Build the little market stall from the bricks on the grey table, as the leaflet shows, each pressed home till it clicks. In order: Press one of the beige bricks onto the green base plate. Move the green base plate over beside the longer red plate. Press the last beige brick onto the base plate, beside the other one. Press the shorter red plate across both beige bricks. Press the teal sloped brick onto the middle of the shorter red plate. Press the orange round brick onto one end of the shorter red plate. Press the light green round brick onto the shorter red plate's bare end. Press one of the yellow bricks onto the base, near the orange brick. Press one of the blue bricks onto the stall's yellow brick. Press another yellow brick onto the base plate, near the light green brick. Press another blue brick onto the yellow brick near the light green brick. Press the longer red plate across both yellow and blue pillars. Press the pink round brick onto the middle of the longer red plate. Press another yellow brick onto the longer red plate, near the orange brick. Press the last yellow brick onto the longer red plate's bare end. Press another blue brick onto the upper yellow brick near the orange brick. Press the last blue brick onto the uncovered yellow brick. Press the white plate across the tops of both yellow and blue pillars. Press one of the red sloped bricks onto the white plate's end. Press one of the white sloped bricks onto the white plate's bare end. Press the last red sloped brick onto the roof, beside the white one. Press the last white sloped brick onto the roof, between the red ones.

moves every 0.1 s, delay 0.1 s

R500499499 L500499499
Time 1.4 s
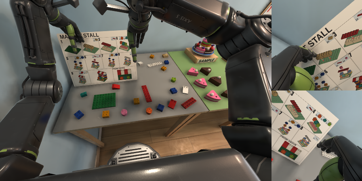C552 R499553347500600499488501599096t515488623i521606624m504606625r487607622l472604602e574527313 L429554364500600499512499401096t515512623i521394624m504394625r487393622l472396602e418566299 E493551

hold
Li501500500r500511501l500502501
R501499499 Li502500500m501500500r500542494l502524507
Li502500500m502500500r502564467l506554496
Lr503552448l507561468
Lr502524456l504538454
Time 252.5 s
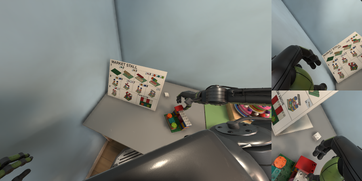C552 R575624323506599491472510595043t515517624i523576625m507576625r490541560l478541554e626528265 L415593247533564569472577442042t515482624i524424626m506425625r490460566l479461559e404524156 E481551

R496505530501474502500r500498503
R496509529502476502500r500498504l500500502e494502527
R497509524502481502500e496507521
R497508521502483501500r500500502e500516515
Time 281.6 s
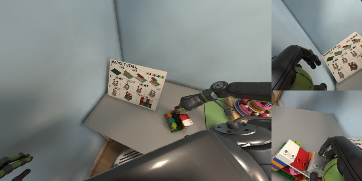C552 R575632313491599508402493480027t517518607i516576608m506545563r490542556l478542550e627536269 L415593246533564569472577442042t515482624i524424626m506425625r490460566l479461559e404524156 E481551

R500501498499500500500
R500501499495500499500
R500502501491500498500
R499503502492500498500
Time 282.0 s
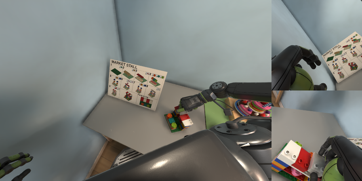C552 R575633312492600502402493480027t517518607i516576608m506545563r490542556l478542550e627537271 L415593247533564569472577442042t515482624i524424626m506425625r490460566l479461559e404524156 E481551

R499502503495500499500
hold
R499500501499500500500
hold
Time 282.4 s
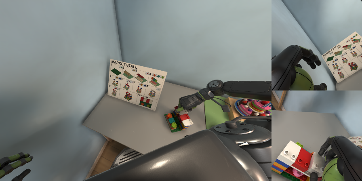C552 R575633312493600497402493480027t517518607i516576608m506545563r490542556l478542550e627539272 L415593246533564569472577442042t515482624i524424626m506425625r490460566l479461559e404524156 E481551

hold
R500502501497500499500
R500505502495500499500
R500507502
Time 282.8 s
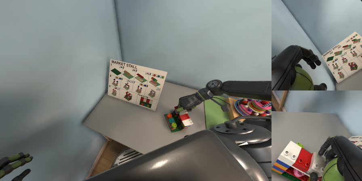C552 R575634312494600493402493481027t517518607i516576608m506545563r490542556l478542550e627541274 L415593246533564569472577442042t515482624i524424626m506425625r490460566l479461559e404524156 E481551

R500507501
hold
hold
hold
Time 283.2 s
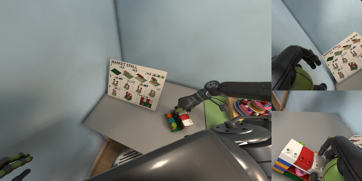C552 R575636312494600492402493481027t517518607i516576608m506545563r490542556l478542550e627543274 L415593246533564569472577442042t515482624i524424626m506425625r490460566l479461559e404524156 E481551

Rt500503499i501497499
Rt500501500i500500501
Rt499498501i500502500
Rt499496502i499503501
hold
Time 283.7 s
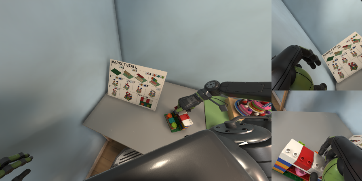C552 R575636312494600492402493481030t516517607i516577608m506545563r490542556l478542550e627543274 L415593246533564569472577442042t515482624i524424626m506425625r490460566l479461559e404524156 E481551

Rm500499502r500499501l500499501
R499492501502500498500m500499505r500497503l501497503
R499477500506501495500m500500506r500498506l500499504
R509474501506501494500m500500506l500499503
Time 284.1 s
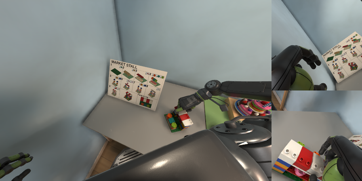C552 R575632312497600497402497481032t516515608i516579609m506544567r490540559l478539553e627538272 L415593246533564569472577442042t515482624i524424626m506425625r490460566l479461559e404524156 E481551

R527487505503500497500m500500506l500500505
R529501507m500499505r500500502
R516508505r500500502l501500504
R503510502r500500502
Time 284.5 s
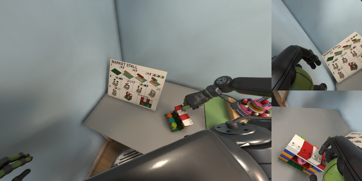C552 R584630314500600500402500481032t516515608i516579609m506544573r490540563l478539558e627535269 L415593247533564569472577442042t515482624i524424626m506425625r490460566l479461559e404524156 E481551

R498511500r500500502
R498510500r500500502
R499510499
R499510499i499504503
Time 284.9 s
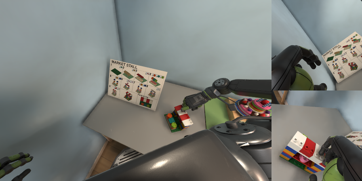C552 R584633314499600499402499481030t516515608i516576606m506544574r490540565l479539559e627537271 L415593247533564569472577442042t515482624i524424626m506425625r490460566l479461559e404524156 E481551

hold
R502503500i499506505
R503494500
R502490501i498506505
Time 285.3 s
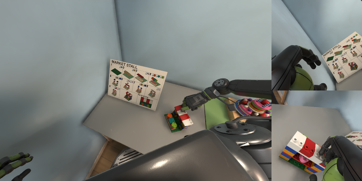C552 R584633314499600499402499481031t516515608i516577607m506544574r490540566l479539559e627537271 L415593247533564569472577442042t515482624i524424626m506425625r490460566l479461559e404524156 E481551

Ri499503502
R499497501i500499499
Ri501497498
hold
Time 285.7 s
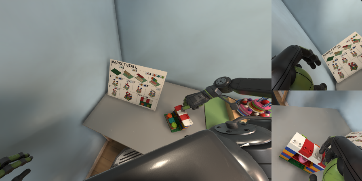C552 R585631314500600499402500481032t516515608i515580609m506544574r490540566l479539559e627536269 L415593246533564569472577442042t515482624i524424626m506425625r490460566l479461559e404524156 E481551

R500497501t500495508i500507512
R500491500t500487515i499522516
R500483500t500475513
R499476500t498480507i501512503
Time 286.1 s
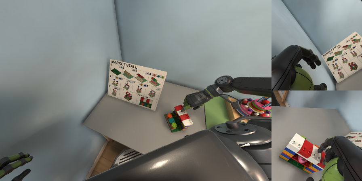C552 R585627314500600499402500481056t516501623i514600625m506544574r490540566l479539559e627533268 L415593246533564569472577442042t515482624i524424626m506425625r490460566l479461559e404524156 E481551

R504469496t501488501i501506499
R513462487t500495499e494470475
R520462479
R524466474
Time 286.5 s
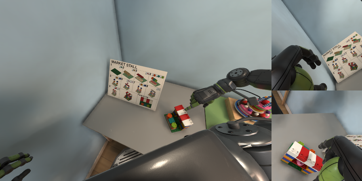C552 R590611308500600500402500481072t516488623i515606624m506544574r490540566l479539559e624522257 L415592246533564569472577442042t515482624i524424626m506425625r490460566l479461559e404524156 E481551

R523473476e494485465
R518481482e497495471
R511489489
R505496496
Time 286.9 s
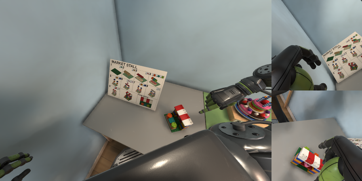C551 R598602300500600500402500481073t515487623i515606624m506544574r490540566l479539559e622518246 L415592247533564569472577442042t515482624i524424626m506425625r490460566l479461559e404524157 E481551

hold
hold
hold
hold
